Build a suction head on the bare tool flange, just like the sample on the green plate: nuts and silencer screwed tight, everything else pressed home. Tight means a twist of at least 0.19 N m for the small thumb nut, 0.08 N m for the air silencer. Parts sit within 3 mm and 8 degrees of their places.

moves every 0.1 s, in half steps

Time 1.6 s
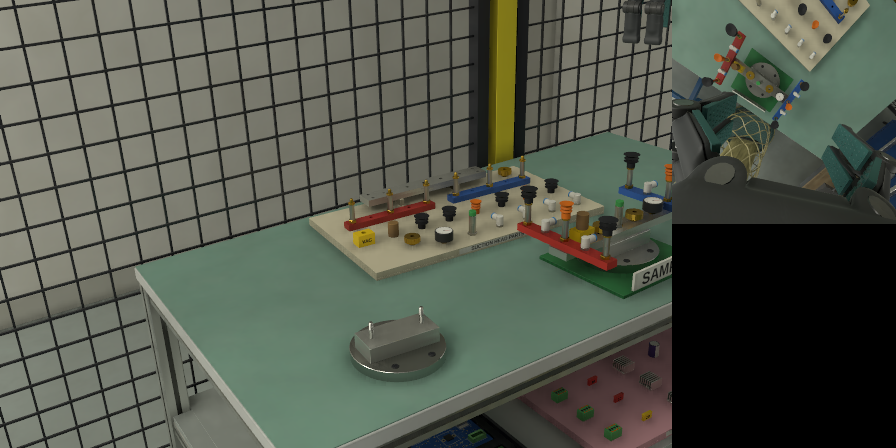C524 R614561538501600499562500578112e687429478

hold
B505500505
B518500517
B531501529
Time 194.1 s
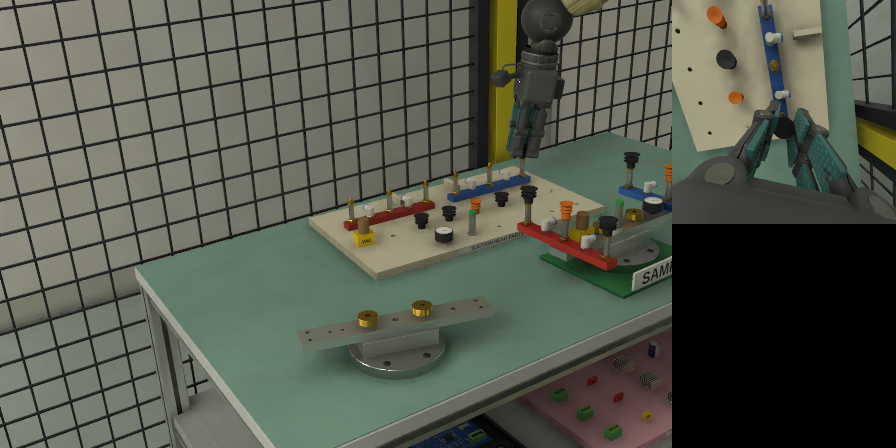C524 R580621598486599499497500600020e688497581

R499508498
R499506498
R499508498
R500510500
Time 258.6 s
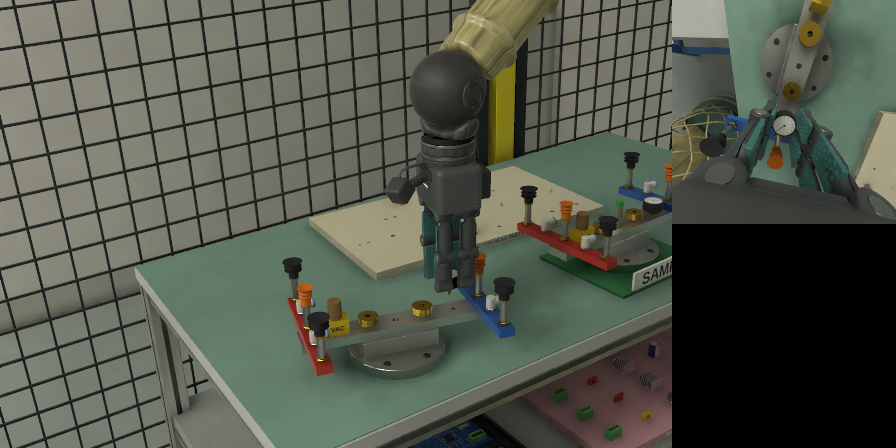C524 R531617471500600500474500597027e613496532

R500518500
R502504499
hold
hold
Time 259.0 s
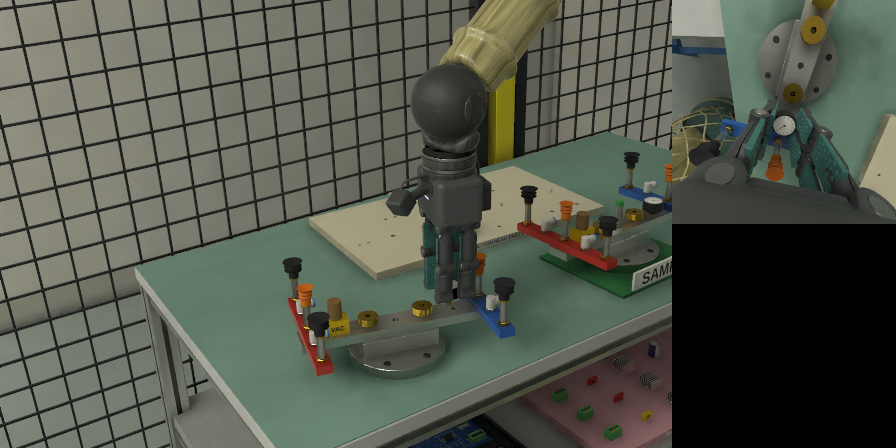C524 R531620471500600500474500597027e612497531

R505504502
R510508505497500499500
R508512503
R503514503
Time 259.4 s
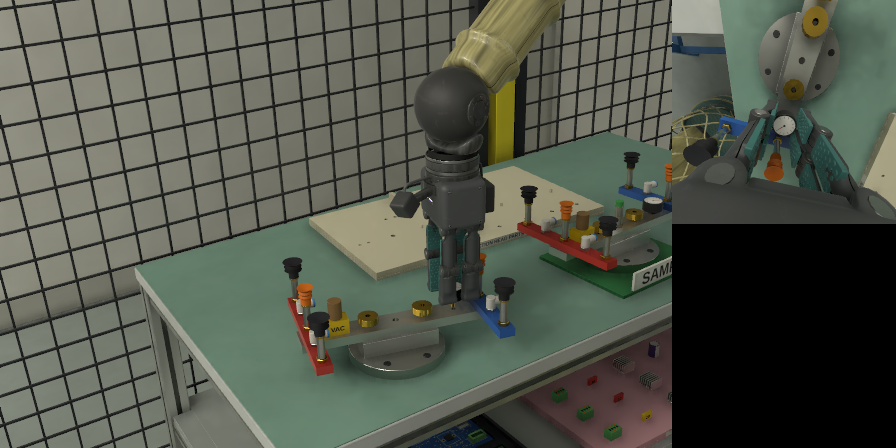C524 R532621471500600499474501597027e613497533

R500516500
R499514498
R499516498
R499518498
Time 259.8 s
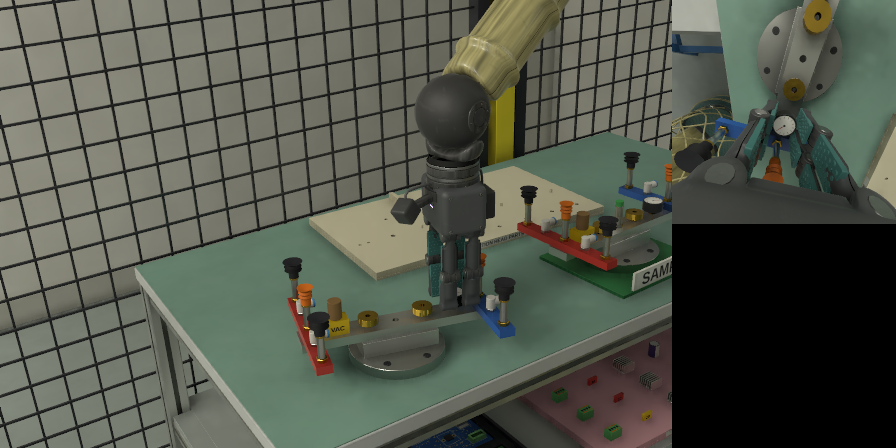C524 R533623472500600499474501597027e612498532

R499516498
hold
hold
R500518500e498514505
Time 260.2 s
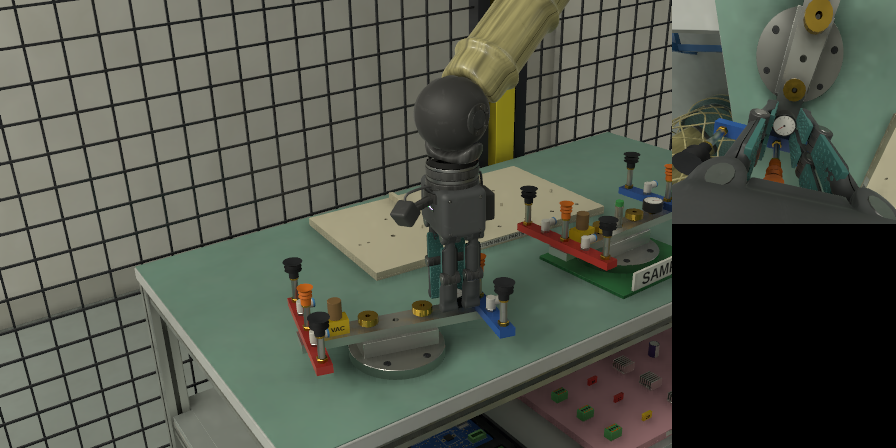C524 R533623472501600500474501597027e612498532

R500520500e498514505
Re497510503
hold
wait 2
R500510500
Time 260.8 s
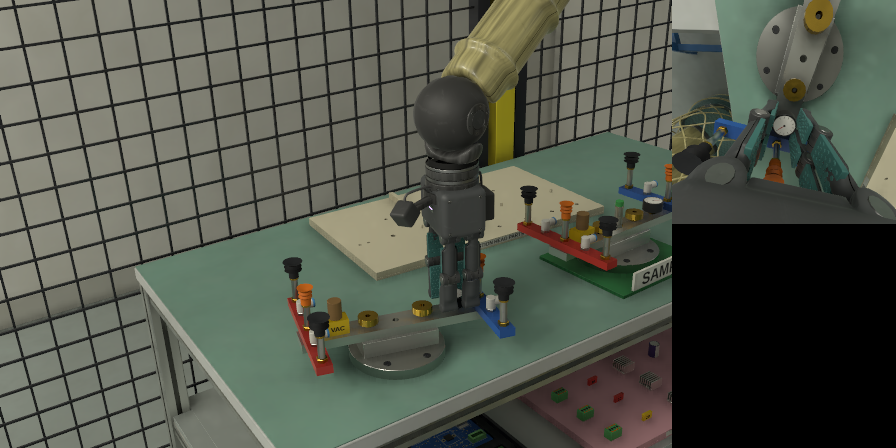C524 R533623472501600500474501597027e612499532

R500502500499500503515
R500500500499500503510
Re501508508
hold
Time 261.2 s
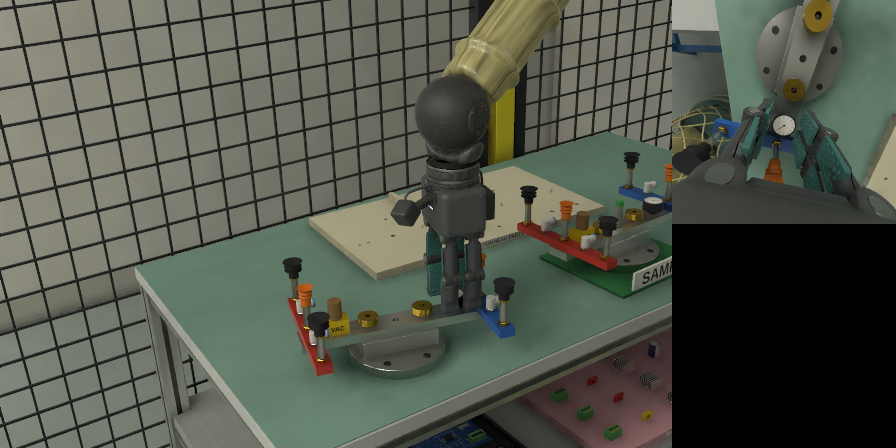C524 R533623472501600500474501597037e612499532

R499498498
R499488498500500500500
R500470500
R500444500
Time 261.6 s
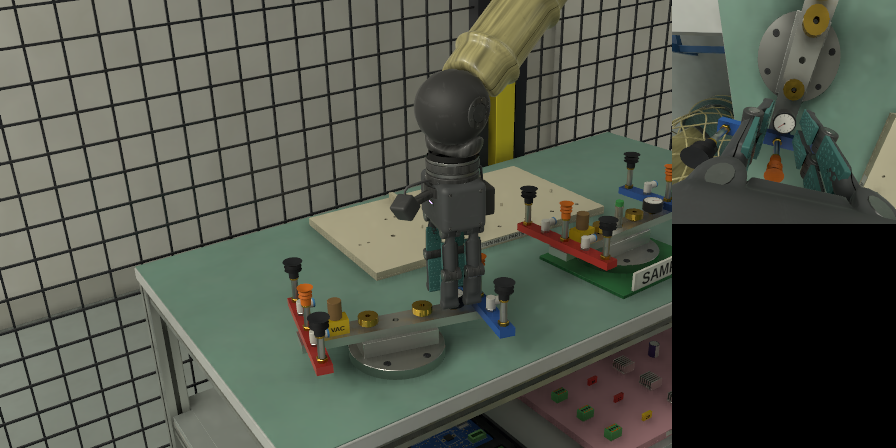C524 R532620471500600499474501597037e613497533

R501424502e526462507
R505424517500498500500e533468519
R508438538500496500487e539474530
R513460568499494498500e545488543
